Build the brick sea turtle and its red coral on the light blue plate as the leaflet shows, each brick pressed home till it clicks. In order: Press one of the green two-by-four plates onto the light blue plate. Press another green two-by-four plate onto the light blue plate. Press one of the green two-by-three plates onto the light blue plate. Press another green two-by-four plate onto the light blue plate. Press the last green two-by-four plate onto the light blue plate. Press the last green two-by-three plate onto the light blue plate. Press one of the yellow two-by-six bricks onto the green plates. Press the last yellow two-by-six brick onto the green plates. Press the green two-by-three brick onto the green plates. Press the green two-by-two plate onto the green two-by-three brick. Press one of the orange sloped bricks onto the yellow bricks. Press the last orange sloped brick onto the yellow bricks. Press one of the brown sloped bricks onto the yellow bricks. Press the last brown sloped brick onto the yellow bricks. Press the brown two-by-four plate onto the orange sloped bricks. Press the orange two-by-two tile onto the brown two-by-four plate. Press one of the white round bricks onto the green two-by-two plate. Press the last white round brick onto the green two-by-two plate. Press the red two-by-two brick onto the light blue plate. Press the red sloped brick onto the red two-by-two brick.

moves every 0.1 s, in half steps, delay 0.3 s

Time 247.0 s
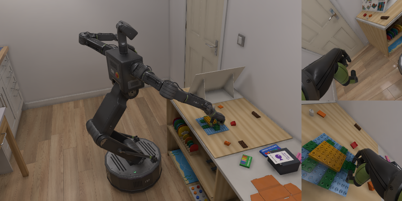C532 R599767592500600499596500528016t517525607i518567608m507544565r490542558l478541552e516678564 L448721802501600501401501488018t517476606i517430608m507456574r490460566l479461559e357661769

R499516502t500512495i502486494l500500499
R499518502m500501499
R499518502m500500499r500501499
R499518502t501512496
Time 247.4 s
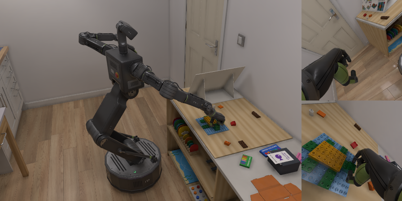C532 R599768592501600499596499528016t517525607i518567607m507545564r489543557l478542552e516679565 L448721802501600501401501488018t517476606i517430608m507456574r490460566l479461559e357661769

R500520500
hold
R499522502
hold
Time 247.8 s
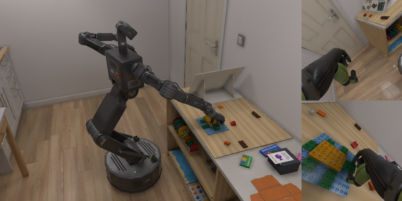C532 R599768592501600499596499528016t517525606i517567607m507545563r490543556l478542551e517679565 L447721802501600501401501488018t517476606i517430608m507456574r490460566l479461559e357661769

hold
hold
hold
R498516499
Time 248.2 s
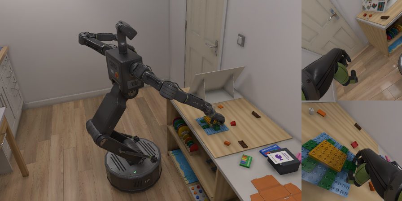C532 R599769592501600499596499528016t517525606i517567607m507545563r490543556l478542551e517680565 L448721802501600501401501488018t517476606i517430608m507456574r490460566l479461559e357661769

hold
R498514499t501509498i502490497
R500506500t500503499i500496499
R500500500t500499500i500501500
R500498500t500496501i500503500
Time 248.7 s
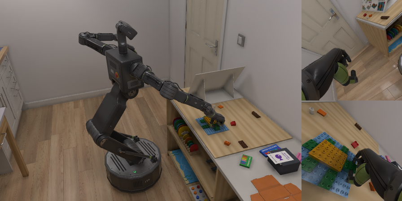C532 R599769592501600499596499528016t517526606i517567607m507545563r490543556l478542551e517680565 L448721802501600501401501488018t517476606i517430608m507456574r490460566l479461559e357661769

R500492500t499494501i499505500
R501472503t499491501i499509500m500499505r500498503l501498502
R501452503t499494500m500499506r500499503l500499503
R502444501t500497500i499504500m500500506r500499505l501498506
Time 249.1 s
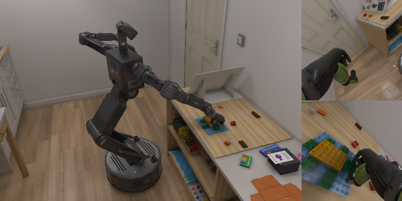C532 R599769592500600499596500528020t517522606i517570607m507545563r490543556l478542551e516679565 L448721802501600501401501488018t517476606i517430608m507456574r490460566l479461559e357661769

R501452503m500500506r500499503l501499504
R501472503m500500505r501497504l501500502
R501490503m500499504r500499505l500500502
Rl500500502
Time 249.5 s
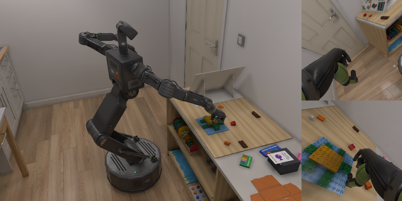C532 R599759592500600499596500528029t516517607i516577607m507544570r490542561l478539556e513675563 L448721802501600501401501488018t517476606i517430608m507456574r490460566l479461559e357661769

Rr500500502
Rr500500501l501500502
hold
hold
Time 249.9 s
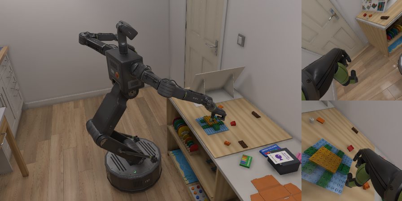C532 R599758592500600499596500528028t516517607i516577607m507543574r490540566l479539559e513674563 L448721802501600501401501488018t517476606i517430608m507456574r490460566l479461559e357661769

R499500502
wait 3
Rt501500501i500501502
Rt502496508i499507510
Rt502487515i498517516
Rt497477515i499522514
Rt498476509i501517507
Rt499485502
